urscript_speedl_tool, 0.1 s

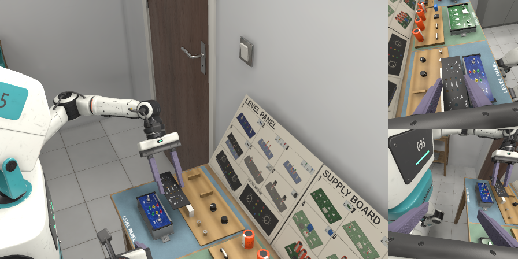R -226 877 704, -30 61 73, 93 0 38, 128. L -95 964 1043, 26 79 -55, -91 1 -42, 57. Camera 1056, -1 58 82, 100 2 0

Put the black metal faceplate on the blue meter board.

speedl(in_tool([0.000, 0.000, 0.000, 0.00, 0.00, 0.00]), a=5) # right
rq_move(0) # right
speedl(in_tool([0.051, 0.187, 0.043, 0.00, 0.00, 0.00]), a=5) # left
rq_move(160) # left
